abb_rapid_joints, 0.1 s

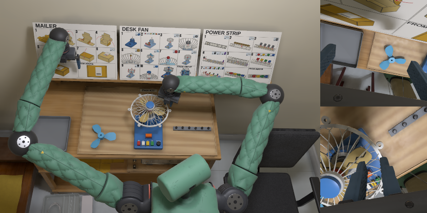R joints 119 26 -94 114 -67 89 -70, 595 51 268, 8 -3 -100, -38 -93 0, 21. L joints 152 59 -133 85 116 -106 18, 706 585 429, 0 0 -100, 0 -100 0, 110. Torso joints 507. Camera -361 220 1762, 53 -7 -85, -2 -100 7
T_ROB_R: MoveAbsJ [119.3,25.6,-93.5,114.1,-67.1,89.5,-70.5], vmax, fine, tool0;
T_ROB_R: g_MoveTo 20.7;
T_ROB_L: MoveAbsJ [152.4,59.1,-133.4,84.6,116.4,-105.7,17.6], vmax, fine, tool0;
T_ROB_L: g_MoveTo 110.0;
Set_torso [507.1];

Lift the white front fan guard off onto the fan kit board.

T_ROB_R: MoveAbsJ [118.0,21.6,-91.5,110.0,-65.7,89.8,-79.3], vmax, fine, tool0;
T_ROB_R: g_MoveTo 60.7;
T_ROB_L: MoveAbsJ [152.4,59.2,-133.4,84.7,116.4,-105.6,17.6], vmax, fine, tool0;
Set_torso [508.1];
